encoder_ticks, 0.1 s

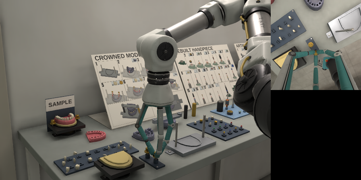R joints 42 129 -40 136 -68 67 45, 279 -383 41, 0 0 -100, -89 46 0, 8, tips 0 -10 199, 9 5 199, -10 6 199. Torso joints 214. Base. Camera 390 366 417, -6 -97 -25, -100 6 1
2528,3515,1593,3597,1280,2807,2563,8,0,-10,199,9,5,199,-10,6,199,214,0,0,2048

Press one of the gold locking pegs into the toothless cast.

2540,3530,1630,3581,1325,2844,2545,0,0,-1,196,-3,-2,194,1,0,194,214,0,0,2048
